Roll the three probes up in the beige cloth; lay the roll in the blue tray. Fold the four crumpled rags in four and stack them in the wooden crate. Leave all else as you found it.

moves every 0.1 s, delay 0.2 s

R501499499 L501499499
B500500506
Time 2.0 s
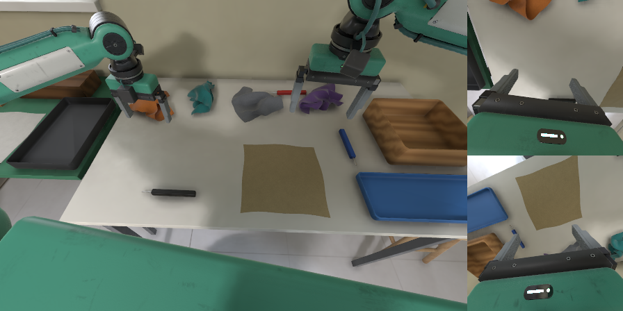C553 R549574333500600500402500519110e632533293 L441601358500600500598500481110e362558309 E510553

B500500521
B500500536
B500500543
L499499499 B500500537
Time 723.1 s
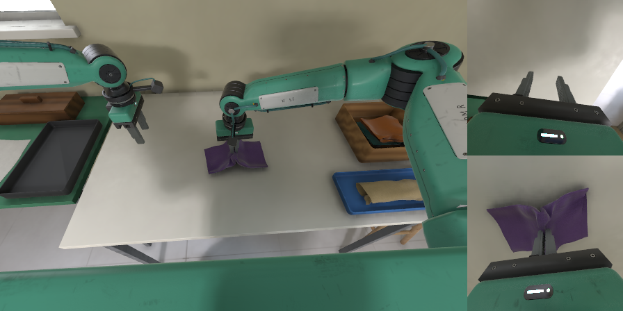C553 R503636357500600500401500489003e589553335 L433614352501600500505500400049e365530294 E497553

R500491500
hold
R501499499
hold
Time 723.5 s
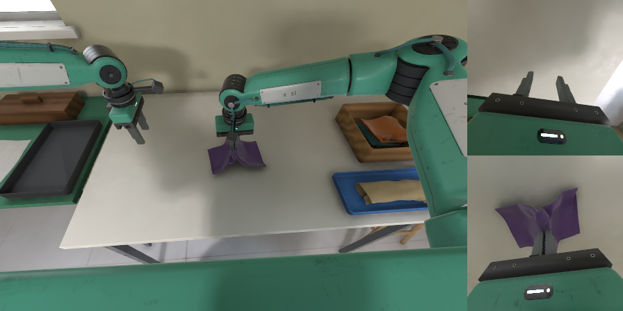C553 R503633357500600500401500489003e589551335 L433614352501600500505500400049e365530294 E497553

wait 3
R500493499
R500486499
R501483499
R501483499
R501483499
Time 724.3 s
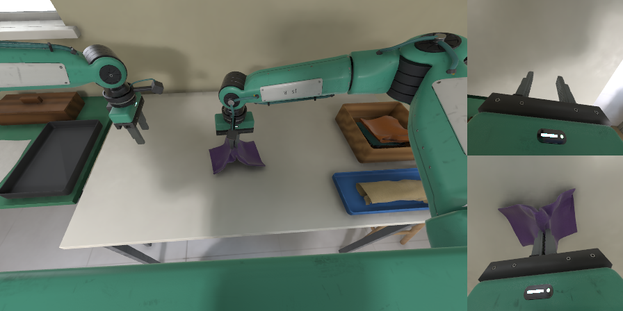C553 R503629357500600500401500489003e590549334 L433614352501600500505500400049e365530294 E497553

R501485499
R501491499
R501496499
hold
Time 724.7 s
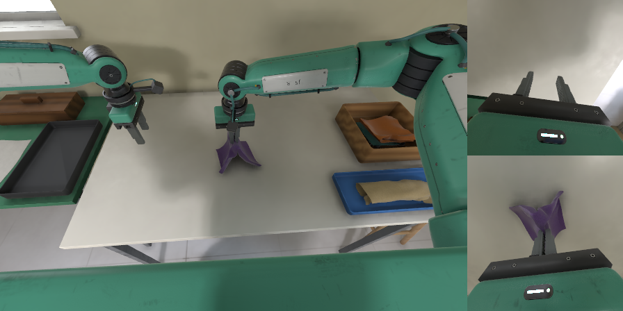C553 R503623357500600500401500489003e590546334 L433614352501600500505500400049e365530294 E497553

hold
hold
R501491499500508500500
R501483499500516500500
R500480500500520500500e499487498
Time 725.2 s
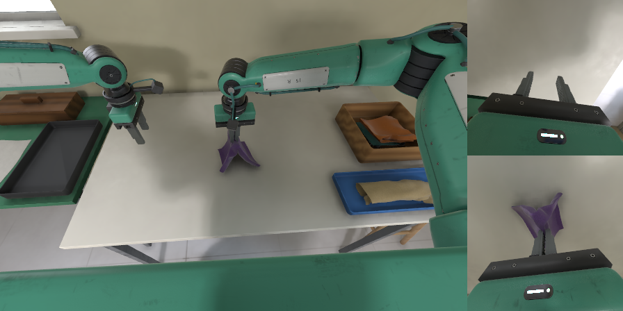C553 R503622357500600500400500490003e591546334 L433614352501600500505500400049e365530294 E497553

R502482499500520500500
R507483501500520500500
R513483502500520500500
R517484504500519500500
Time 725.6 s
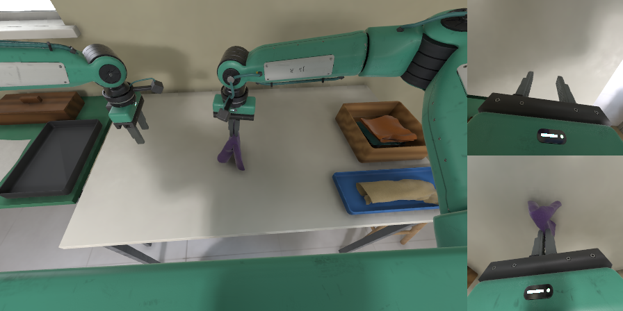C553 R504613357500600500403500523003e592540332 L433613352501600500505500400049e365530294 E497553

R518485504500519500500
R519486504500520500500
R519486504500520499500
R519487504500520499500
